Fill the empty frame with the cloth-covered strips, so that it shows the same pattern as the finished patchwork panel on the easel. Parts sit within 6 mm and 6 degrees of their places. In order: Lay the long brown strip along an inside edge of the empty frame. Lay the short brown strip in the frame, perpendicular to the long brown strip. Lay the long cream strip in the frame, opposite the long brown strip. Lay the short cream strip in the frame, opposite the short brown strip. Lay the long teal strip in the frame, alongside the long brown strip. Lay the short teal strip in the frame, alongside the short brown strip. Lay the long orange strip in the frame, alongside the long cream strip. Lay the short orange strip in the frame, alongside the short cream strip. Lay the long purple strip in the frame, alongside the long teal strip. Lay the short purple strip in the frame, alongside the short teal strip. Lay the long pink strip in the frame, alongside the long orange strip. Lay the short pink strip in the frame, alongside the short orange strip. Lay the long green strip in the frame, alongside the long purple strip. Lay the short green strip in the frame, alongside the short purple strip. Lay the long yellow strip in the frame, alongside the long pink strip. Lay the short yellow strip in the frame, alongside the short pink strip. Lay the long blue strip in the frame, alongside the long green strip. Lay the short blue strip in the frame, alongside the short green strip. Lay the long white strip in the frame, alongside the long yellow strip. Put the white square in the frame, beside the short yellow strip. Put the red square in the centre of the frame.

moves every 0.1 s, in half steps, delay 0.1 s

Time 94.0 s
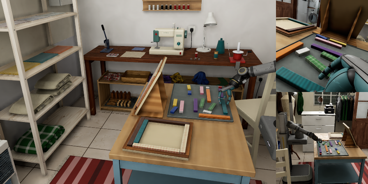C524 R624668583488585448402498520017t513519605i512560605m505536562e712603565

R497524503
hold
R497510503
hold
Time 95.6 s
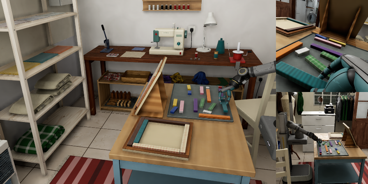C524 R622664582485585450403497524009t513524604i514555605m505536557e713600563

R427458456501542507500m500500497
R411476446503546509500
R405488441503548509500
R402498438503548509500m500501498
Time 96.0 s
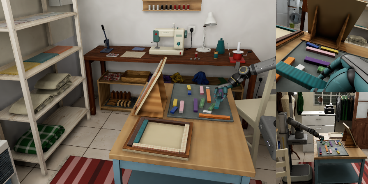C524 R611659575472585456410493544009t513524604i513555605m505536555e711592560

R400504440503550509500
R399510438504550507500
R396512438504550507500
R395512437507550507500
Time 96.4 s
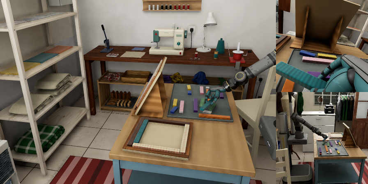C524 R595658566458584467426489566009t513524604i513555605m505537553e696580555

R395506437508550509500
R396500438508548509500
R398496440508548509500
R398496440508550506500
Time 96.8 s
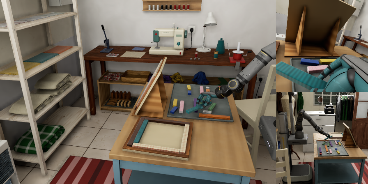C524 R580658556448583483446484583009t513524604i513555605m505537553e672571545

R399498438510550505500
R399502435510552502500e403534484
R399506433508550500500
R399508433510550499500
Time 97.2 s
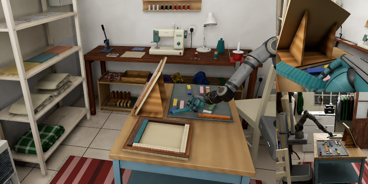C524 R564657547443582502472478593009t513524604i513555605m505537553e654575543

R398510431510550499500
R399512433510550499500
R398514431507548499500
R401518434507546499500
